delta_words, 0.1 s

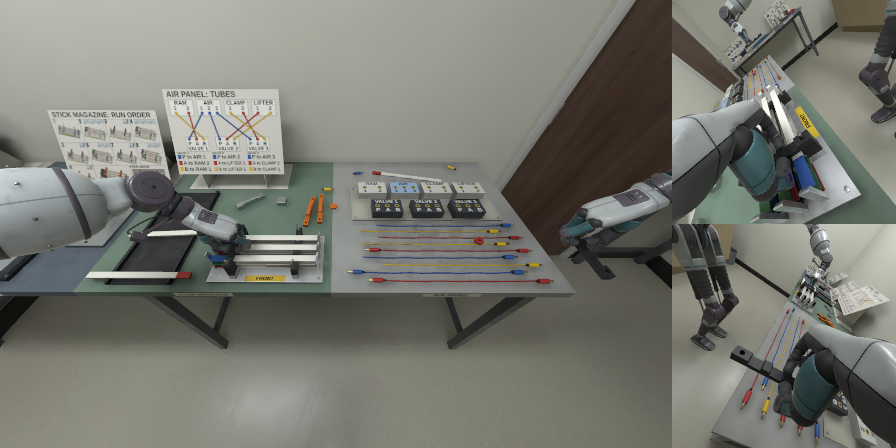R 613 460 349, 0 100 -1, -100 0 4, 4, tips 25 40 133, 27 74 134, 9 56 79. L -303 550 390, 3 100 7, -100 3 0, 4, tips 25 -41 133, 27 -74 135, 9 -56 78. Base. Head 0 48. Camera 1434, 0 74 67, 100 0 0

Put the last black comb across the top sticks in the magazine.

R right 0 close 4t501506498i501494497m500499501 L down 2 close 4t501494498i501506497m500500500 B500500500 E500500
